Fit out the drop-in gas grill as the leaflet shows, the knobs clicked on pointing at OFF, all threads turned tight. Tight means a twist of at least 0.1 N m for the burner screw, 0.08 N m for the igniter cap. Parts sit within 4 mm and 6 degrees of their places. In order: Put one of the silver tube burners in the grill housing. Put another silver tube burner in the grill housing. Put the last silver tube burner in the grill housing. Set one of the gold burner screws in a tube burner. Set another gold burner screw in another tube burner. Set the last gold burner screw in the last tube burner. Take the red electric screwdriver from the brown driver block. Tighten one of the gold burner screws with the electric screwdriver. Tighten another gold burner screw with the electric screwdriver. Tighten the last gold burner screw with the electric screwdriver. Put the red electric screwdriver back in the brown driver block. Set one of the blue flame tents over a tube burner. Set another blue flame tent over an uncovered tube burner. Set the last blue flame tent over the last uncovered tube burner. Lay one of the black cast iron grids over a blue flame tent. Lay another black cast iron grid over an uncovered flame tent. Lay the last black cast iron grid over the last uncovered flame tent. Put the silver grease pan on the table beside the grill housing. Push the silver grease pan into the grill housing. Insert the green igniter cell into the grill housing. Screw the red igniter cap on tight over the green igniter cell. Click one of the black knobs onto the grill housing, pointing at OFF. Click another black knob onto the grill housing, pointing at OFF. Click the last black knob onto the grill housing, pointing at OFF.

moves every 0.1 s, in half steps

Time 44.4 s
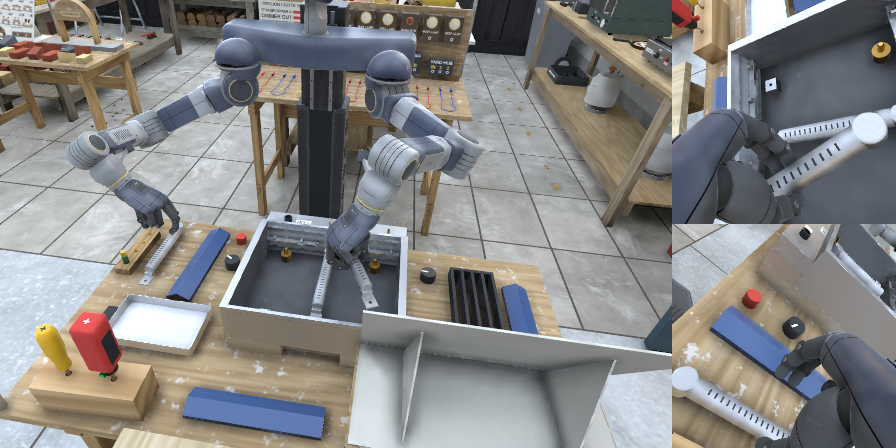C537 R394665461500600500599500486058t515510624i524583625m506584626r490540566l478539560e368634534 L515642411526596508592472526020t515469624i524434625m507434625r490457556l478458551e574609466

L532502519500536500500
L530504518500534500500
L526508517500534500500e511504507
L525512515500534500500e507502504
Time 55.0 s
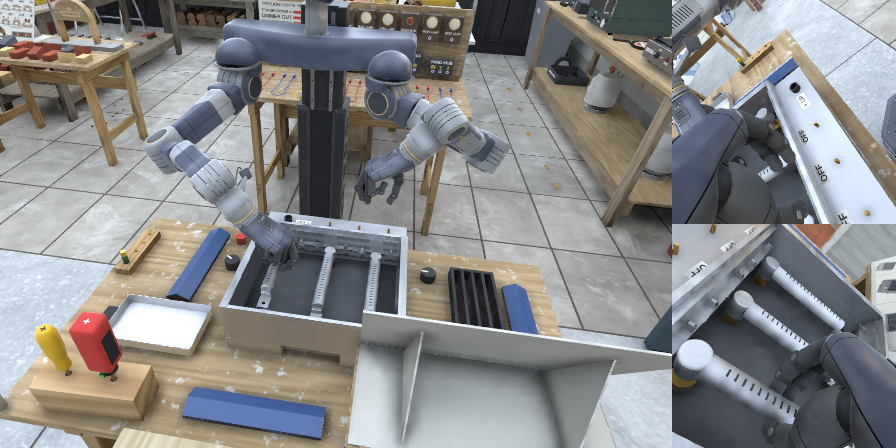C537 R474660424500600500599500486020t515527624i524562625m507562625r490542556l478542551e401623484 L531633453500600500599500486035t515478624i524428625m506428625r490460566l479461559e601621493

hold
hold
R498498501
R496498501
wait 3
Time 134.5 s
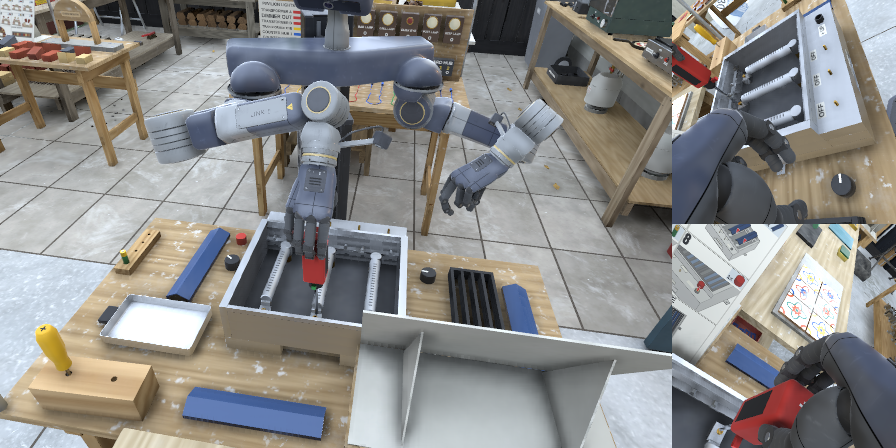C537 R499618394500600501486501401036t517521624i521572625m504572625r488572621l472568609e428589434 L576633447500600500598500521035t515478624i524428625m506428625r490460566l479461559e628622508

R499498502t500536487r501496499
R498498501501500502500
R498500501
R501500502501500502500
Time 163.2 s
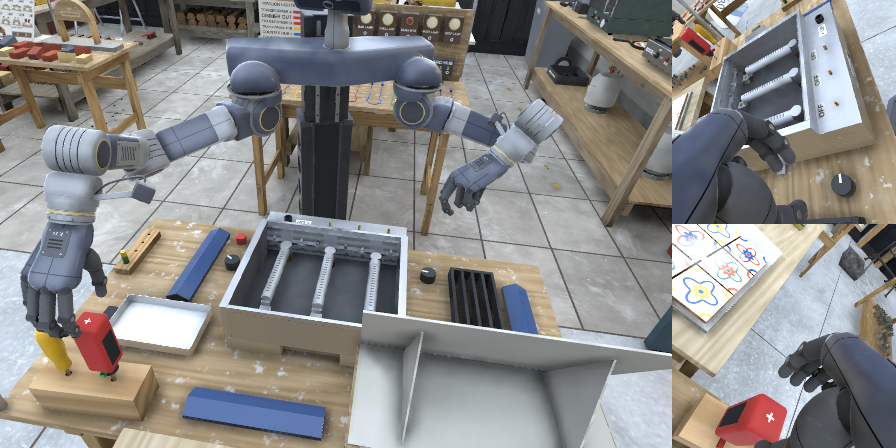C537 R412624357496600502490501400063t515508625i521586626m504585625r487586622l473588609e401608450 L576633447500600500598500521035t515478624i524428625m506428625r490460566l479461559e628622508

R496484555500486500500 L433506503500504500500t500516500i500484500m500484500
R492480578499482498500e458516549 L403508506500506500500e487500455
R490480584499480498500 L395510507500506500500i500492500m500492500e486494451
R492478585501478498500 L395510507500506500500e478494441
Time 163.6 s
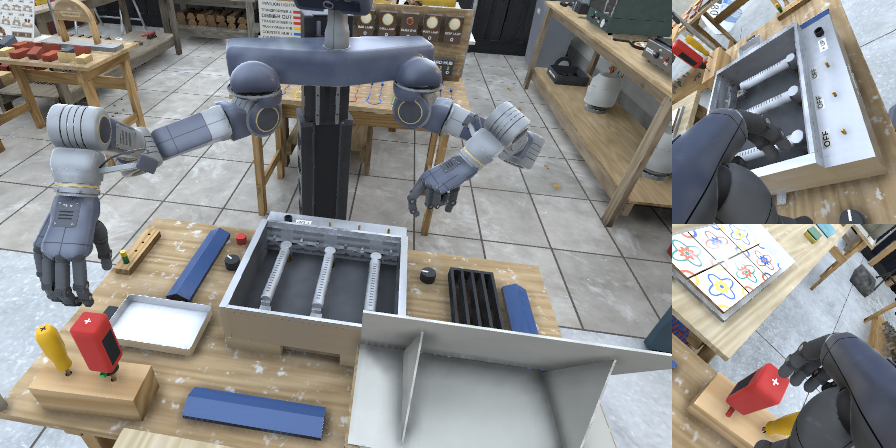C537 R410620371497600500503500400063t515508625i521586626m504585625r487586622l473588609e393612459 L558635447500600501599500517065t515493624i524413625m506413625r490460566l479461559e626621499

R495478583502478499500 L397510506499506502500e477494440
R496480584501478498500 L400510504499506502500
R496480584501478498500 L400510504498506501500
R494478585502480499500 L397510506498506501500
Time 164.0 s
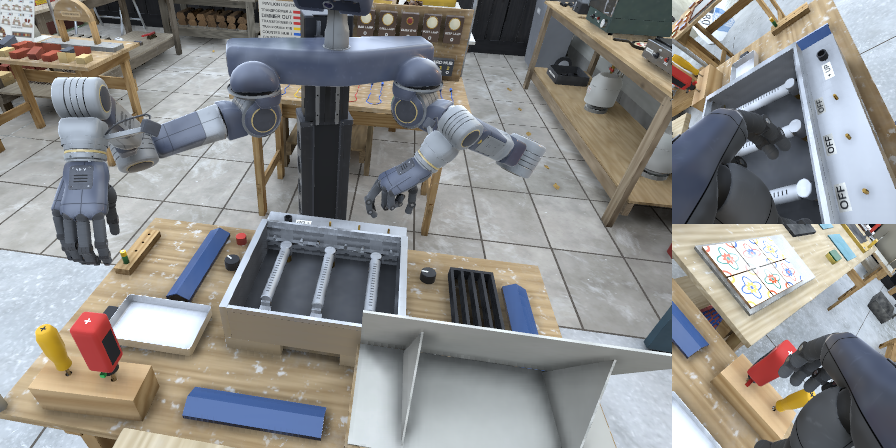C537 R409616389497600499520500402063t515508625i521586626m504585625r487586622l473588609e388615470 L535637448500600500599500512066t515494624i524413625m506412625r490460566l479461559e619619485

R492478585502480499500 L397510506500506500500e452484430
R495478583501478498500e480496551 L397510506500506500500e446480430
R495478583501478498500e478484560 L399510506499506502500e435484431
R494478585502478499500e481488555 L399510506498506501500e428488435
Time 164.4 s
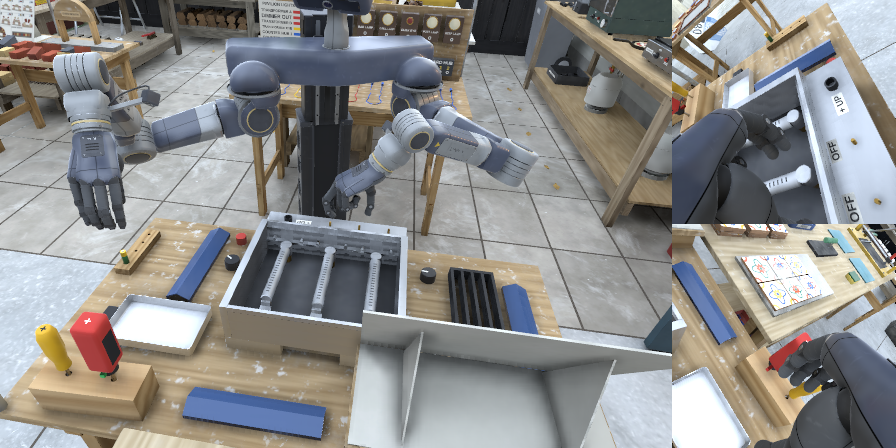C537 R407611407498600499535500406063t515508625i521586626m504585625r487586622l473588609e383615482 L511640449501600501600499507067t515494624i524413625m506412625r490460566l479461559e606615469

R494476585502478499500e485488556 L400508504498506501500e423488440
R495476583501478498500e487486559 L400510504499506502500e419488448
R496478584501478496500e491494551 L400510504499506502500e413488454
R497482565502484499500 L400510504499506502500e409490460
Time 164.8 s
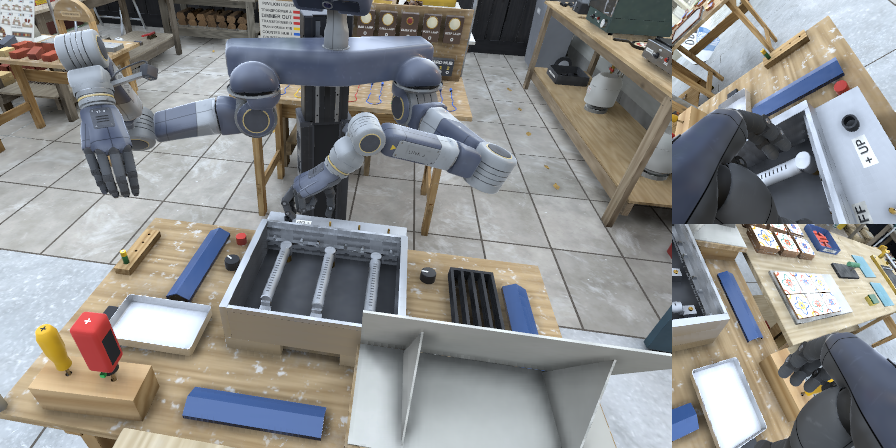C537 R406607425499600499550500413063t515508625i521586626m504585625r487586622l473588609e380614494 L488642449501600501600499502067t515494624i524413625m506412625r490460566l479461559e588612456

R500490533 L400510504499506502500e405494467
L400510503498506501500e406494473
R502498501501500498500 L398510502498506501500e402494480
L398510504499506502500e400496488
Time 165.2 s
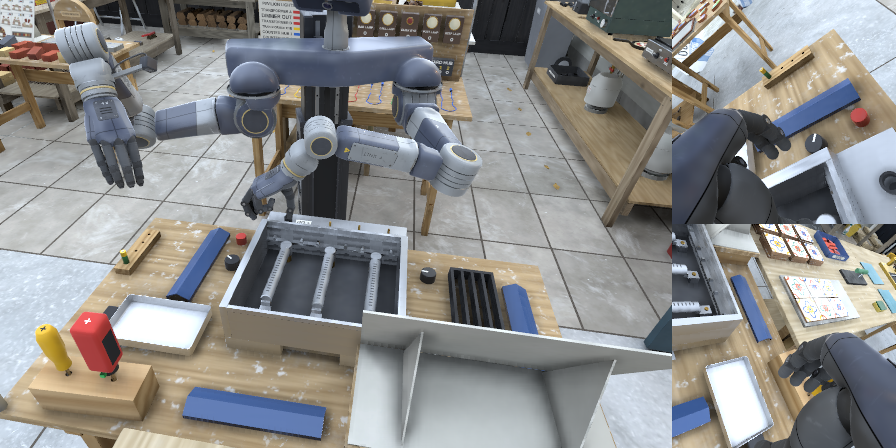C537 R405606429500600500552500415063t515508625i521586626m504585625r487586622l473588609e380614496 L465645450501600500600499497067t515494624i524413625m506412625r490460566l479461559e567610450

L400510504499506502500e400498496
L400510504498506501500e402494503
L400510504498506501500
L400512503499506502500
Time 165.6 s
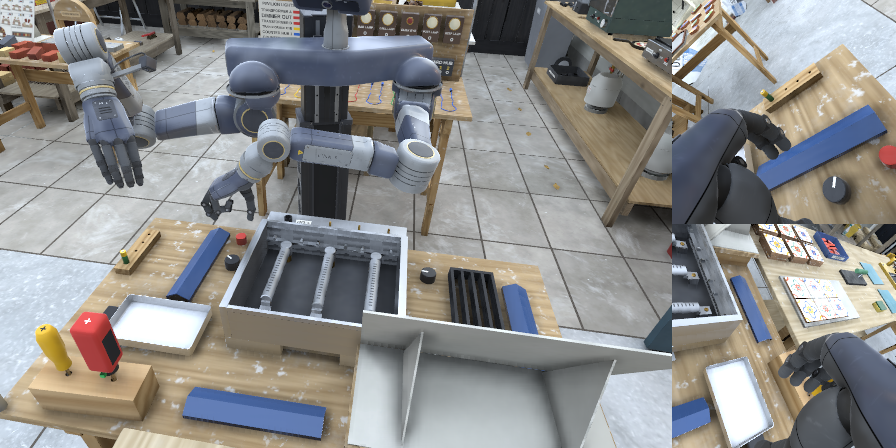C537 R405606429500600500552500415063t515508625i521586626m504585625r487586622l473588609e380614496 L442647451501600500600499492067t515494624i524413625m506412625r490460566l479461559e544609450

L402518503499506502500
L415536502498508501500
L434556501498508501500e427522533
L458572501499506502500e450530526
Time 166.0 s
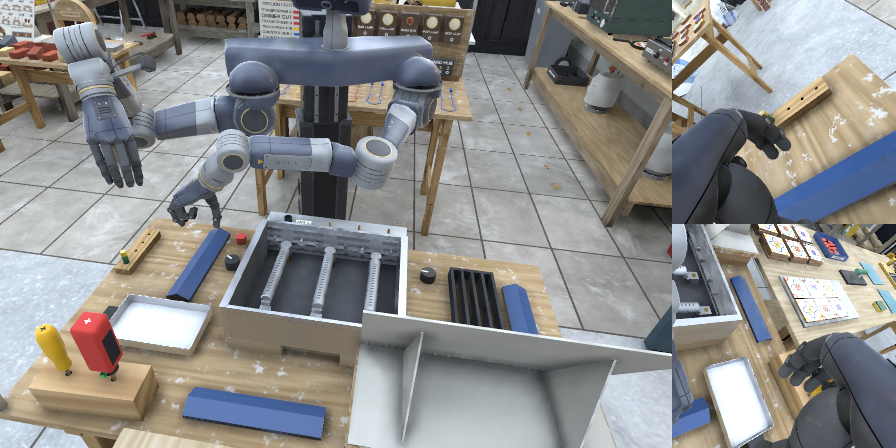C537 R405606429500600500552500415063t515508625i521586626m504585625r487586622l473588609e380613496 L423655451501600500599499486067t515494624i524413625m506412625r490460566l479461559e524612457

L482582499499506502500e475536518
L496566499
L502530499
hold
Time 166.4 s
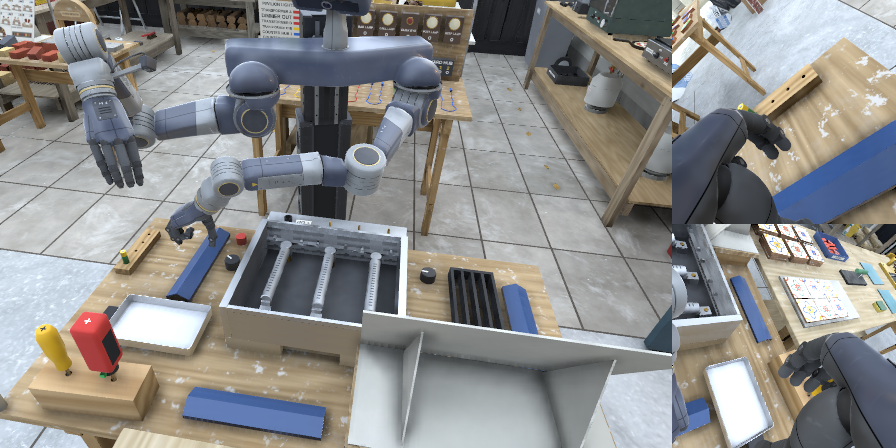C537 R405605429500600500552500415063t515508625i521586626m504585625r487586622l473588609e380613496 L420668451500600500599500483067t515494624i524413625m506412625r490460566l479461559e521618459

hold
hold
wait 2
R503500503 L504498501
hold
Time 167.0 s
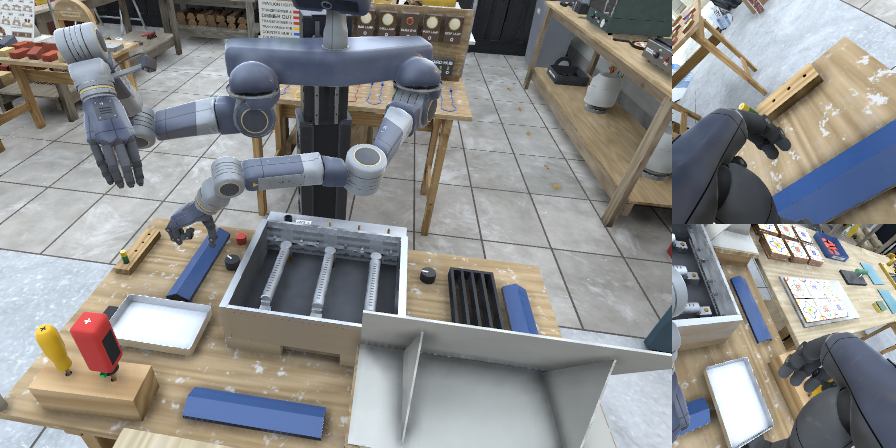C537 R405606429500600500552500415063t515508625i521586626m504585625r487586622l473588609e380614496 L420668451500600500599500483067t515494624i524413625m506412625r490460566l479461559e522618459

R503498503
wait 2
L501528502
L501556502
L501560502
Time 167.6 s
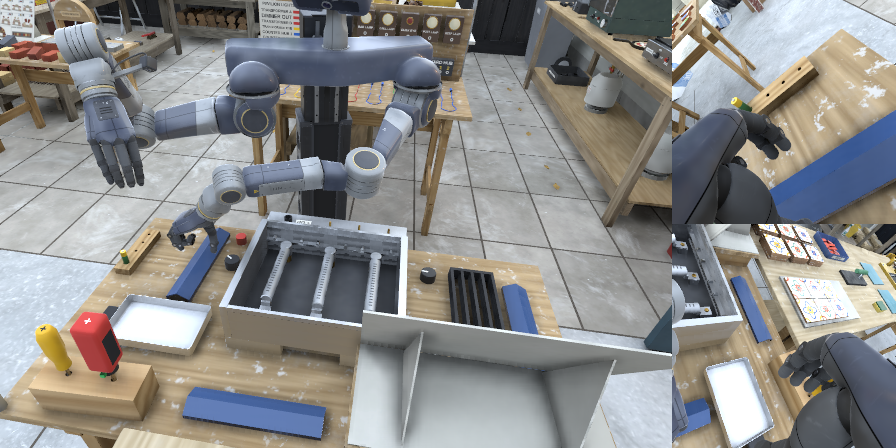C537 R405606429500600500552500415063t515508625i521586626m504585625r487586622l473588609e380614496 L420674451500600500599500483067t515494624i524413625m506412625r490460566l479461559e521622460

L501548502
L501534502
L501524502
L501520502
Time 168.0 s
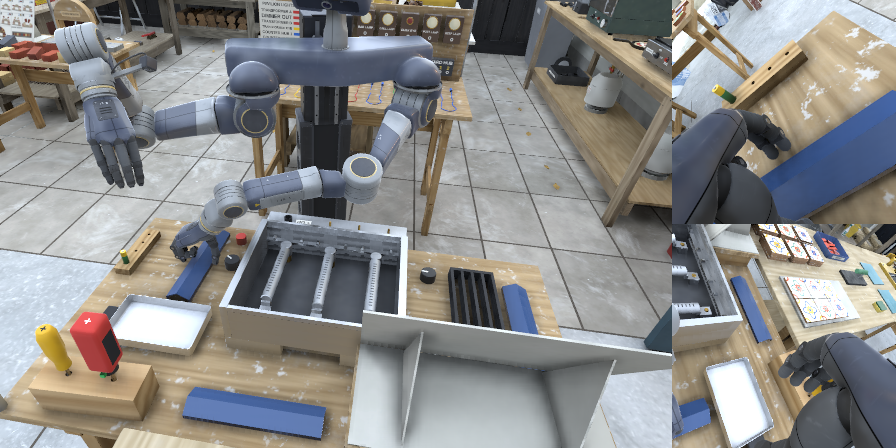C537 R405606429500600500552500415063t515508625i521586626m504585625r487586622l473588609e380614496 L420683451500600500599500483067t515494624i524413625m506412625r490460566l479461559e521626462

L503518503
L503510503
hold
hold
Lt500494500i500506500m500505500
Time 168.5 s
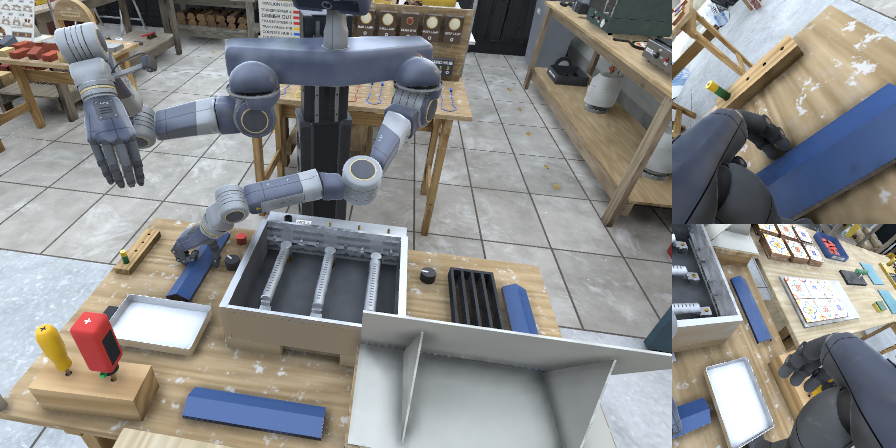C537 R406606429500600500552500415063t515508625i521586626m504585625r487586622l473588609e380614496 L420685451500600500599500483066t515494624i524413625m506413625r490460566l479461559e521627463

hold
Li500506500
Lt500494500i500505500m500505500
Li500501500
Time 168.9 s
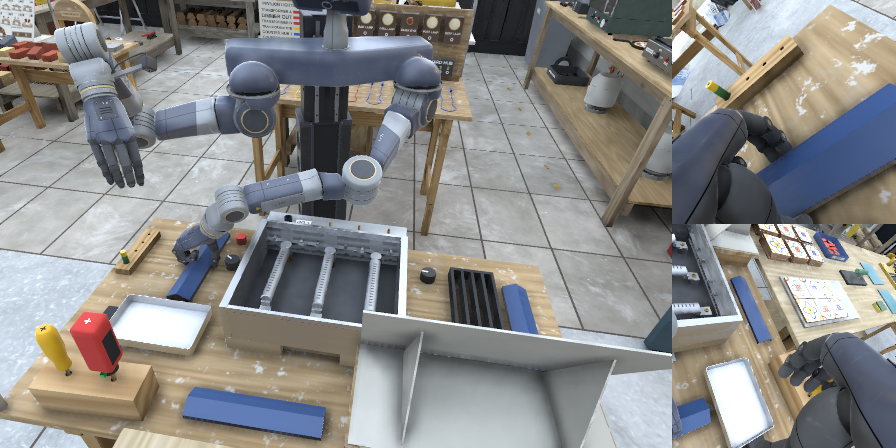C537 R405606429500600500552500415063t515508625i521586626m504585625r487586622l473588609e380614496 L420685451500600500599500483057t515490624i524418625m506418625r490460566l479461559e521627463

Lt500495500m500504500
Lt501497500i500502500m500501500
Lt501490500i499505500m500504500r500499498l500500498
Lt501483499i499509500m500507499r500500497l501500497
Lt501481498i499509499m500508499r500500497
Lt501481498i499510499m500509499r500500497l501499497
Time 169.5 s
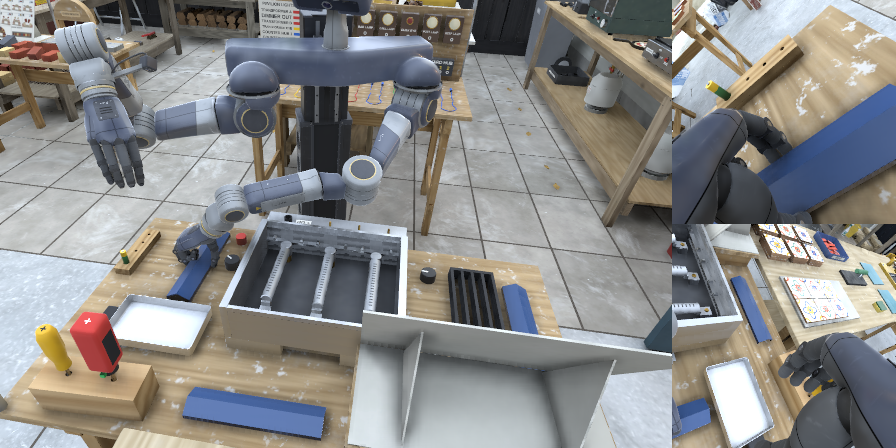C537 R406606429500600500552500415063t515508625i521586626m504585625r487586622l473588609e380614496 L420685451500600500599500483053t515488624i524420625m506419625r490460563l479461557e521627463

Lr500500497
Lr500500497l500500498
Lr500500497l500500498
hold
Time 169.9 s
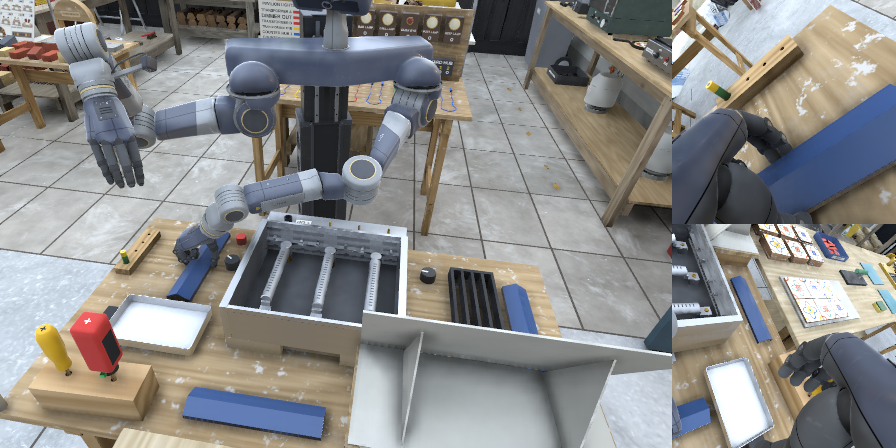C537 R405606429500600500552500415063t515508625i521586626m504585625r487586622l473588609e380614496 L420685451500600500599500483053t515488624i524420625m506420625r490460559l479460554e521627463

L502480501r500499497l500499498
L502442501e501466488
L499406502
L503390503m500509498r499499499l500499499
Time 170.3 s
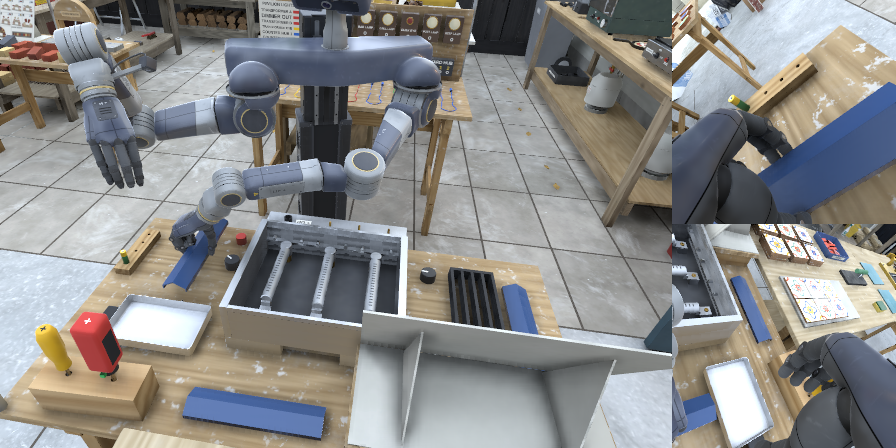C537 R405606429500600500552500415063t515508625i521586626m504585625r487586622l473588609e380614496 L420671451500600500599500483053t515488625i524420625m506420626r490459557l479459552e521621460

L508388502
L517392498e508444486
L538408489r500499499l500499499
L568430479
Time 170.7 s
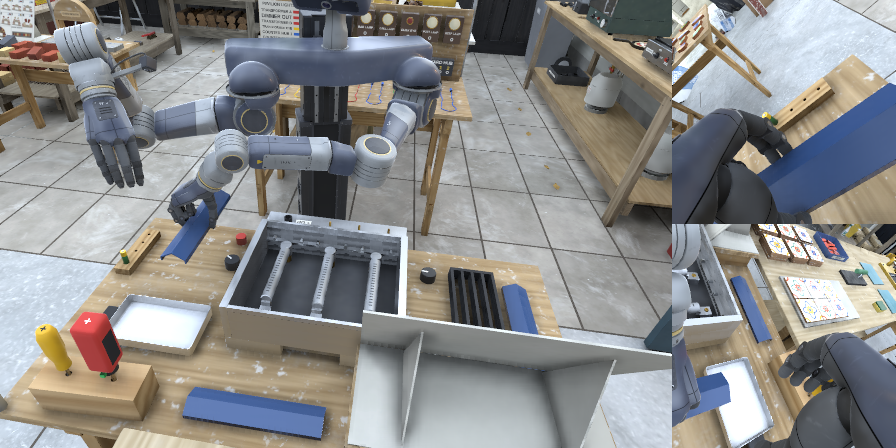C537 R405606429500600500552500415063t515508625i521586626m504585625r487586622l473588609e380614496 L426650449500600499599500483053t515488625i524420625m507420625r490458556l478458551e526611456

L588456472500498500500
L599478468e586502473
L602490467e586506479
L602494467e588506486
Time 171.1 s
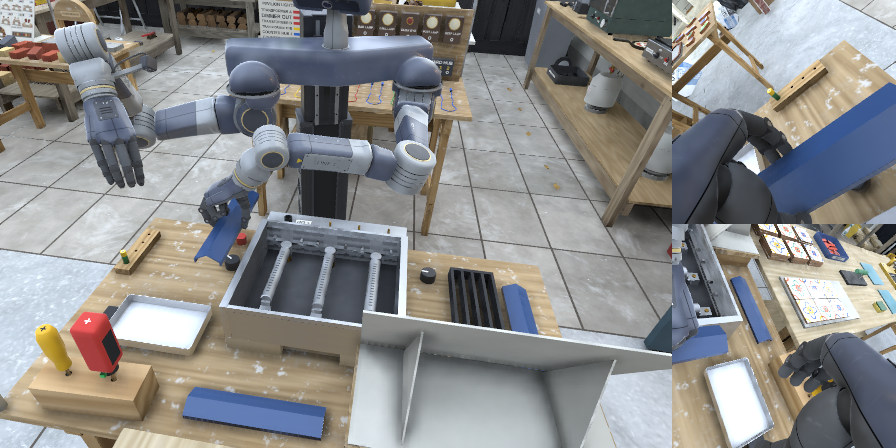C537 R406605429500600500552500415063t515508625i521586626m504585625r487586622l473588609e380614496 L445645442499600499599500484053t515488625i524420625m507420625r490458556l478458551e545610450

L601496469
L602496467
L602494467
L602494467501498498500e577506508
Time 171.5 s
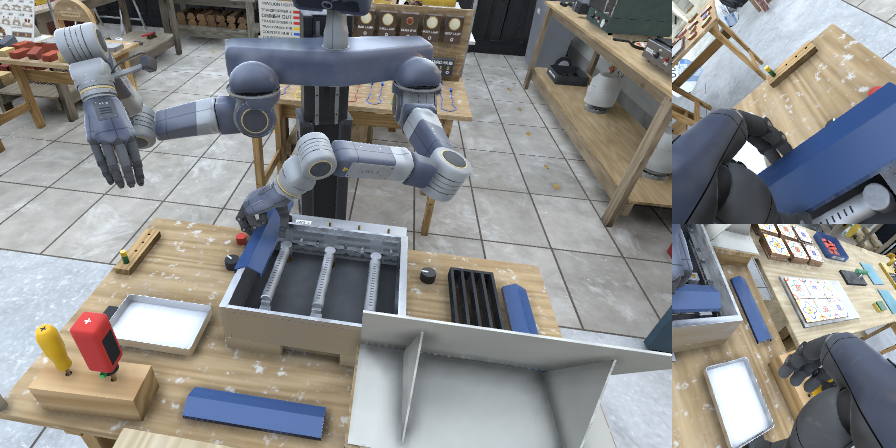C537 R405606429500600500552500415063t515508625i521586626m504585625r487586622l473588609e380614496 L470644433499600499599501484053t515488625i524420625m507420625r490458556l478458551e564614450

L602494467e574502511
L602494467e570506516
L602494467e565506519
L602494467e562508523
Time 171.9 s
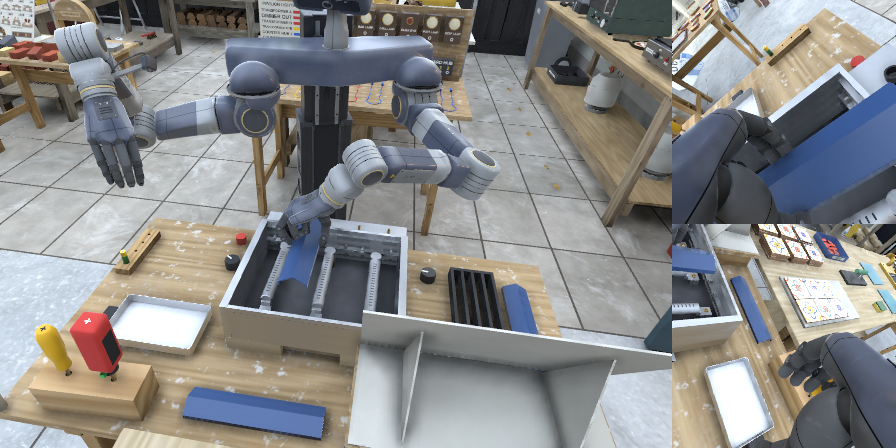C537 R406606429500600500552500415063t515508625i521586626m504585625r487586622l473588609e380614496 L493644425500600499599500485053t515488625i524420625m507420625r490458556l478458551e581615454

L602494467e556508523
L602494467e552504524
L602494467e546498522
L602496467e541500523
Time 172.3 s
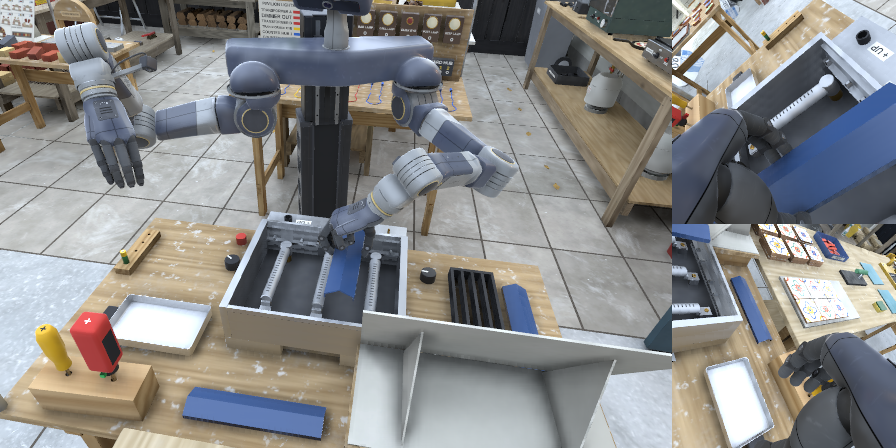C537 R406606429500600500552500415063t515508625i521586626m504585625r487586622l473588609e380614496 L515643418500600499599500485053t515488625i524420625m507420625r490458556l478458551e593616459

L586514473500498500500e532510521
L559544480e520524518
L534550490e510524511
L513524499
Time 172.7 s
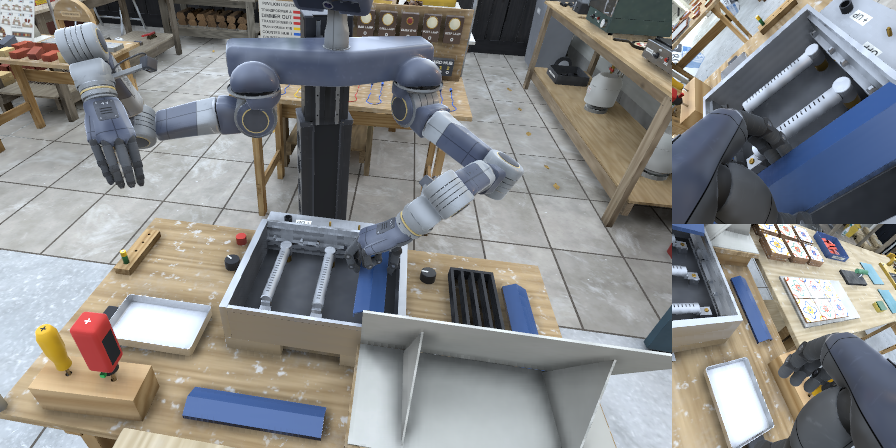C537 R406606429500600500552500415063t515508625i521586626m504585625r487586622l473588609e380614496 L527651414500600500599500486053t515488625i524420625m507420625r490458556l478458551e599620464

L503502503
hold
hold
L502502501496500499500
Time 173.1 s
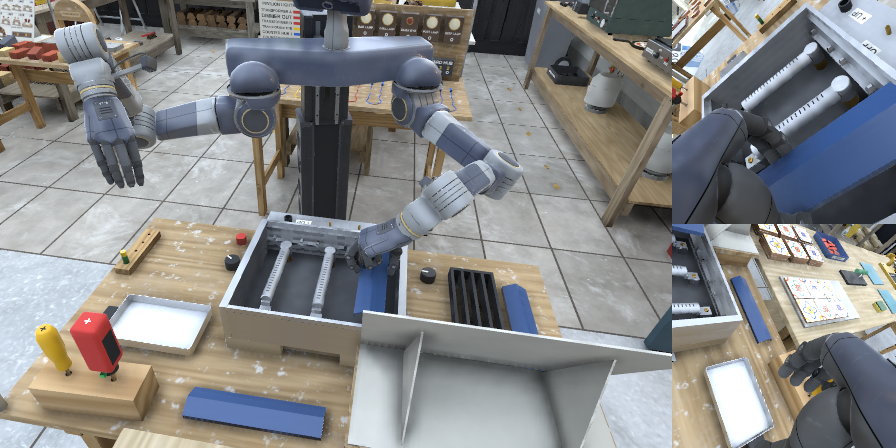C537 R405606429500600500552500415063t515508625i521586626m504585625r487586622l473588609e380614496 L527651414500600500599500486053t515488625i524420625m507420625r490458556l478458551e599621464

L502508501490502499500
L503514503489502501500
L503514505491500502500
L502510509
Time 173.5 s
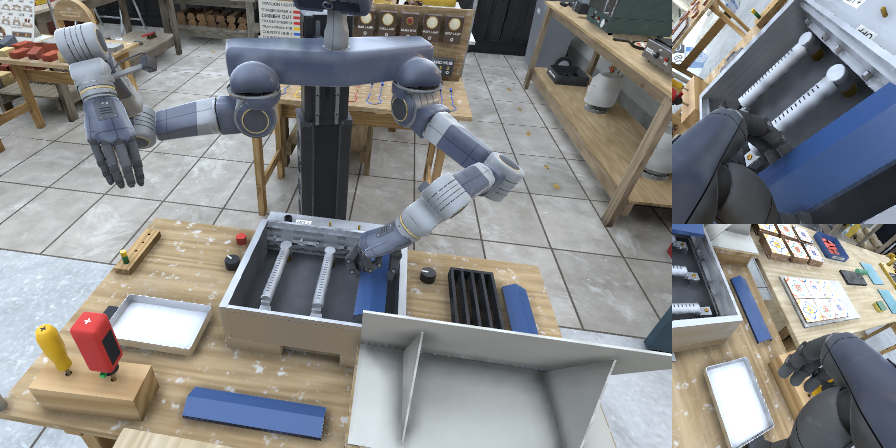C537 R406606429500600500552500415063t515508625i521586626m504585625r487586622l473588609e380614496 L527654414500600492599499485053t515488625i524420625m507420625r490458556l478458551e601623466

L501506511
L502512509504500499500
L501522502509500498500
L500526500510500501500
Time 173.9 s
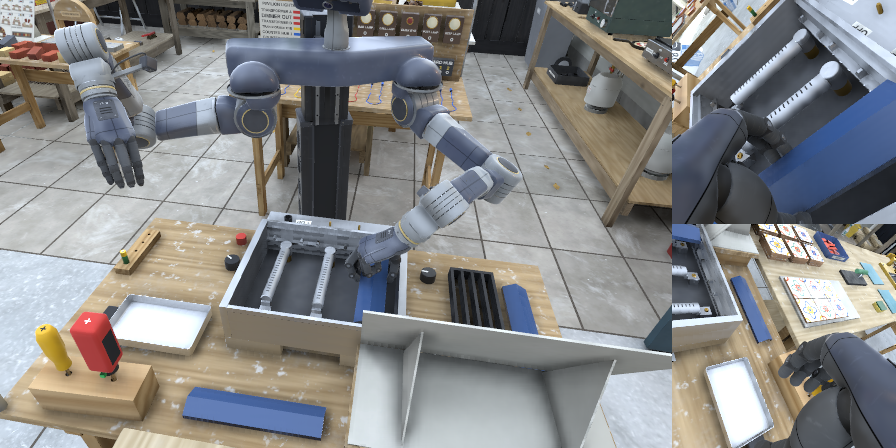C537 R405606429500600500552500415063t515508625i521586626m504585625r487586622l473588609e380614496 L527659414500600497599499485053t514488625i523420625m506420625r490458556l478458551e600625466

L500526500506500500500
L500520500
L502512501
L501504502
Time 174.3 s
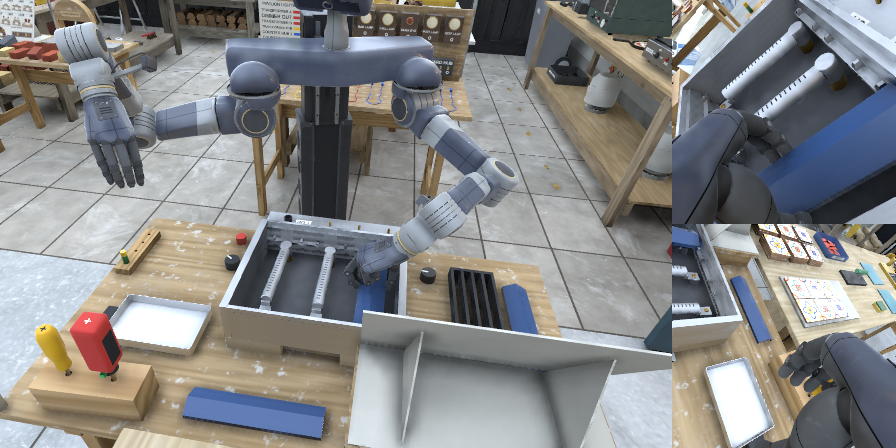C537 R405606429500600500552500415063t515508625i521586626m504585625r487586622l473588609e380614496 L527663414501600499599499485053t515488625i523420625m507420625r490458556l478458551e599627466

Li500509499m499509497r500499500
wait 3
L501500502t501486499i500507500m500506499
Lt500495500i500502500m500502500
Lt500501500i500499500m500499500
Lt500502500i500498500m500498500
Lt500503500i500497500m500497500
Lt500504500i500496500m500496500
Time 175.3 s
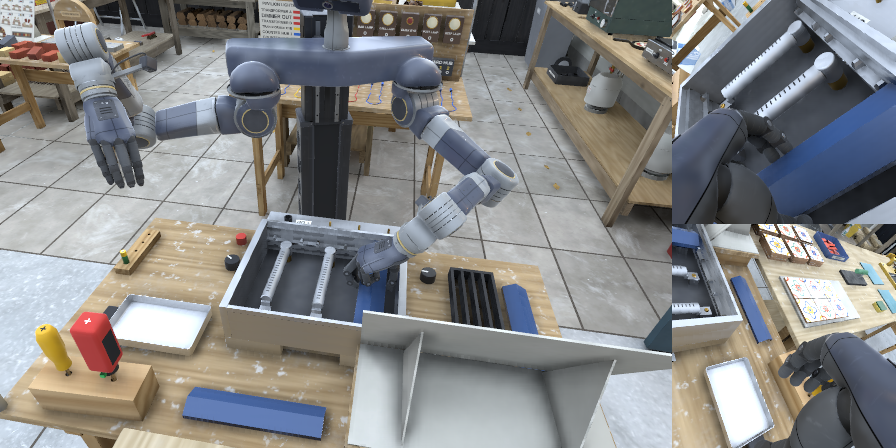C537 R405606429500600500552500415063t515508625i521586626m504585625r487586622l473588609e380614496 L527663414501600498599499485058t514491625i524418626m506418625r490457556l478458551e599627466

Li500495500m500495500r500502503l500502503
L501498502r500503504l501503505
Lr500501505l500501503
Lr500501503l501501505
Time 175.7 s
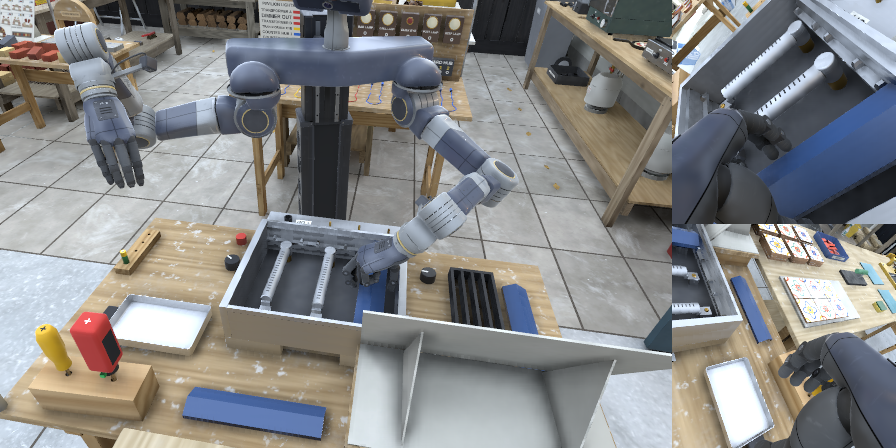C537 R405606429500600500552500415063t515508625i521586626m504585625r487586622l473588609e380614496 L527663414501600499599499485066t514494625i524413626m506413625r490459560l478460555e599627466

L501494502
L501478502r500500502l501501504e502482494
L501456502r500500502e502472492
L501434502r500500502e497466487
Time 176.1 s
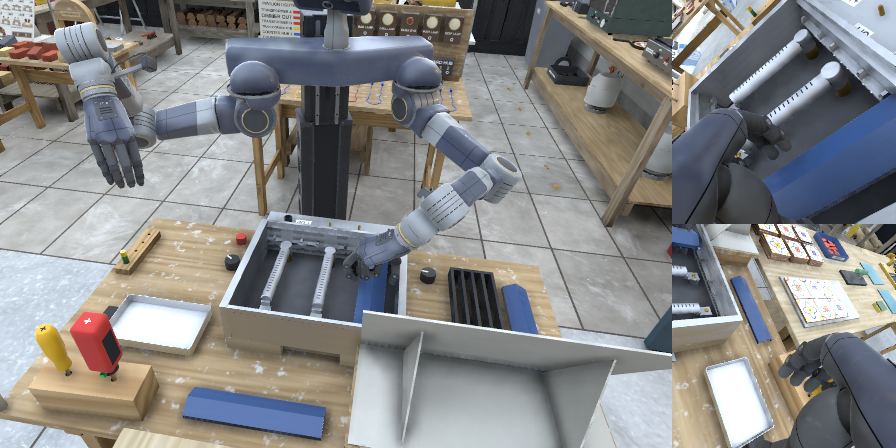C537 R406606429500600500552500415063t515508625i521586626m504585625r487586622l473588609e380614496 L527658414501600498599499485066t514494625i524413626m506413625r490459563l479461559e599624465

L501426502t501500500r500500502l500500501e497462487
L501452502r500500502
L501484502r500500502
hold
hold
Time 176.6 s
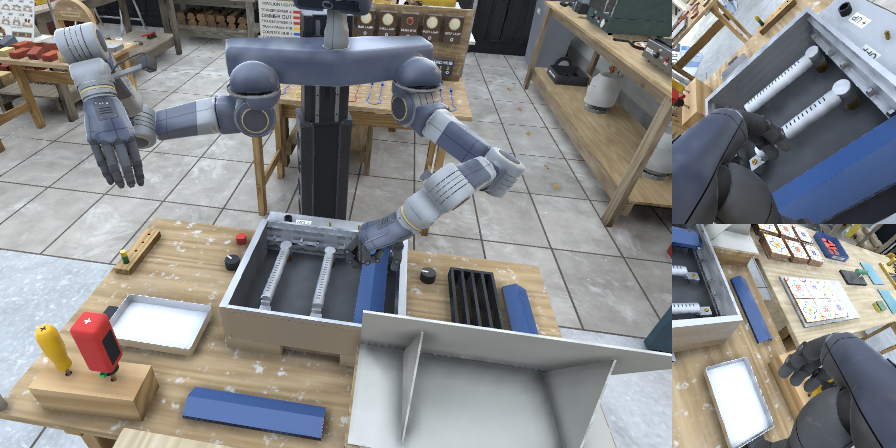C537 R405606429500600500552500415063t515508625i521586626m504585625r487586622l473588609e380614496 L527648414501600498599499485066t515494625i524413626m506413625r490460566l479461560e599619464

hold
Rt500495500i501506500m500504500r500493499l500498500
Rt500488500i502513500m501510501r501473489l502481500
Rt500483499i502515499m502517500r502456466l506458487
Rt500485498i502513498m502517499r502464450l507454463
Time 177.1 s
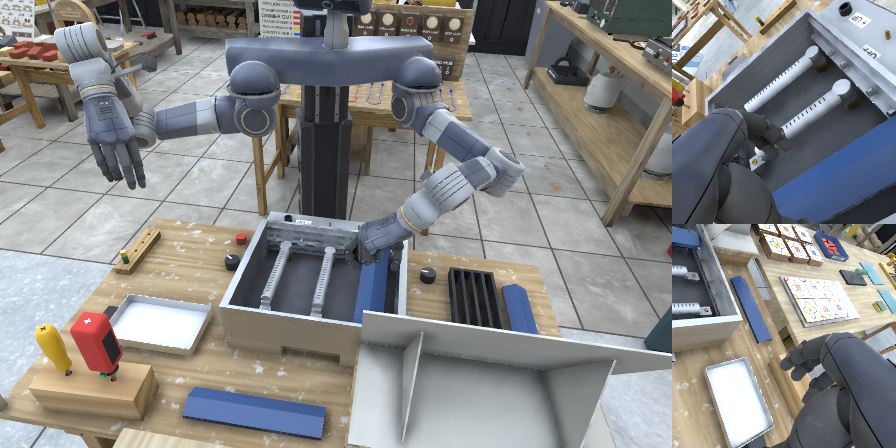C537 R405606429500600500552500415085t515497625i522598626m505595626r488557609l476567608e380614496 L527648414501600498599499485066t515494625i524413626m506413625r490460566l479461560e599619464

Rm501511499r501483459l503472453
Rt500496499i501504499l501492467
Rr501500494l500501485
Ri500501500l500501496
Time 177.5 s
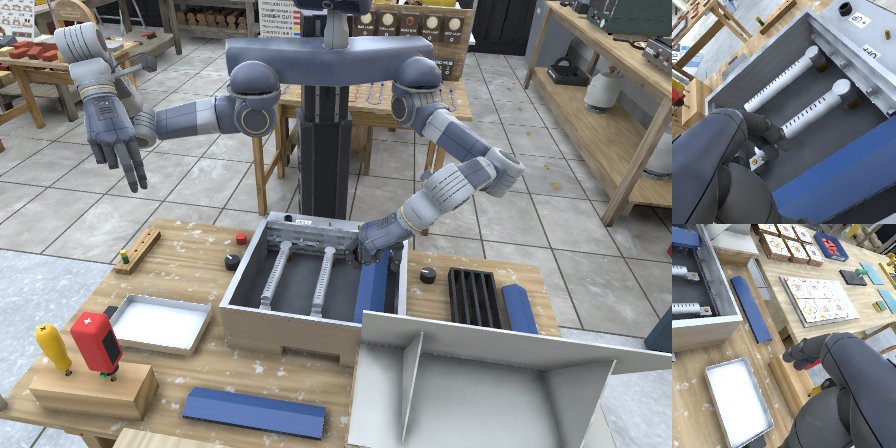C537 R405606429500600500552500415096t515488623i524605624m506606625r489540568l478538563e380614496 L527648414501600498599499485066t515494625i524413626m506413625r490460566l479461560e599619464

Rr500500498l500501497
hold
Rr500500499
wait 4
R526520474500506500500t500510501i500490501m500493500
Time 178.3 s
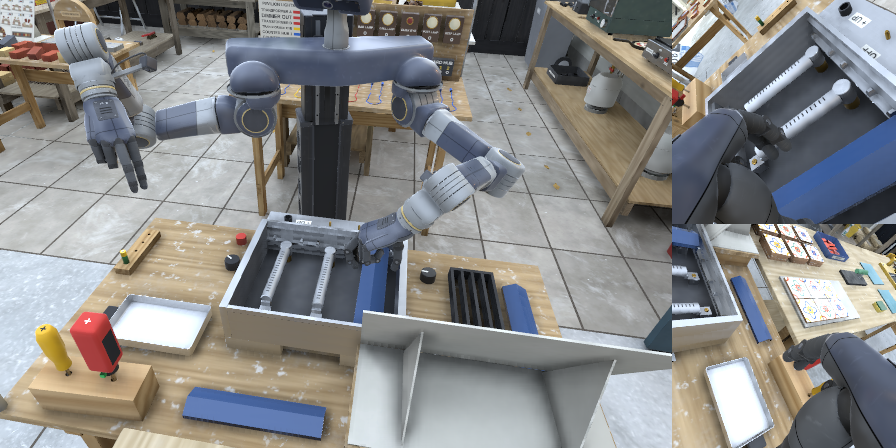C537 R406606428500600500551500414096t515488623i524605624m506606625r490540566l478539560e380614496 L527648414501600498599499485066t515494625i524413626m506413625r490460566l479461560e599619464

R550540445500514500500i500485501m500488500
R561548435500516500500t500508501m500488500
R561546435500516500500t500506500i500495500m500495500
R558546437498516501500t500503500e511510459 L501498502
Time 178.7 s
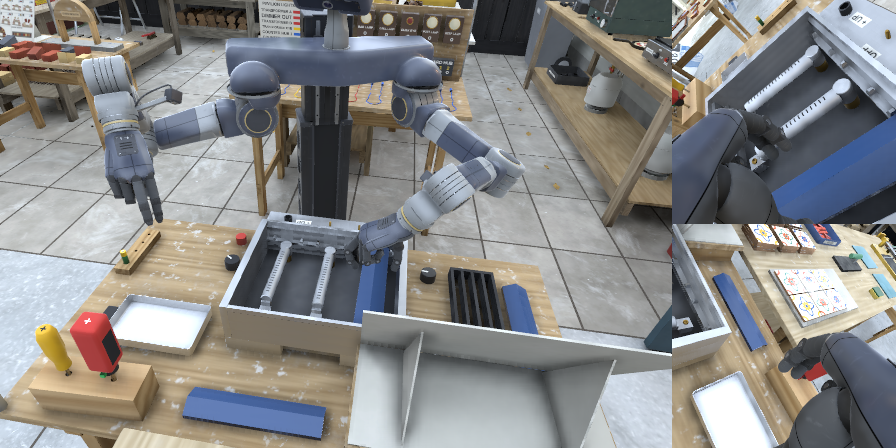C537 R419617413500600501541501409078t515499624i524591625m506594625r490540566l478539560e382618487 L527648414501600499599499485066t515494625i524413626m506413625r490460566l479461560e599619464

R558546439498516501500t500511501i500496500m500497500r500500499l501500499e510506461
R558546439498516499500t500502500i501500500m500497500r500501500l501500500
R558548437498516499500i500501500r500500501
R559548435500516500500r500500501
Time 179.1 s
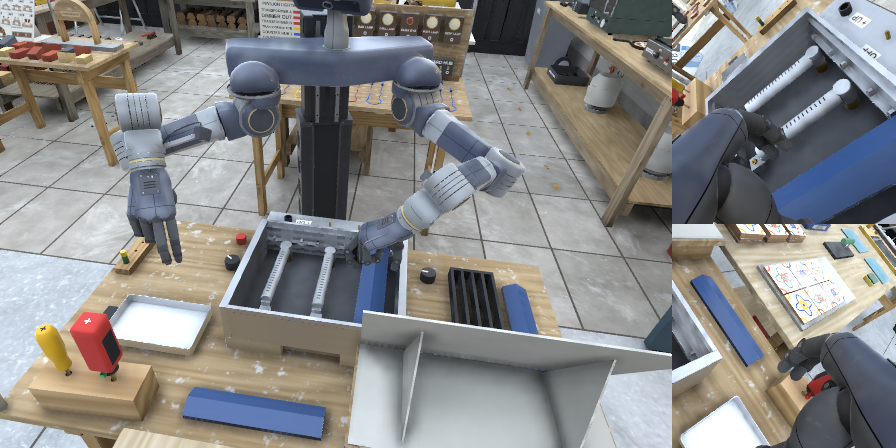C537 R431628399500600501530501404073t515503624i524591625m506591625r490540566l479539560e385620477 L527648414501600498599499485066t515494625i524413626m506413625r490460566l479461560e599619464

R559546435500516500500
R558546437498518501500e530504442
R558548437498518501500e531504444
R558548437498516499500e538506442
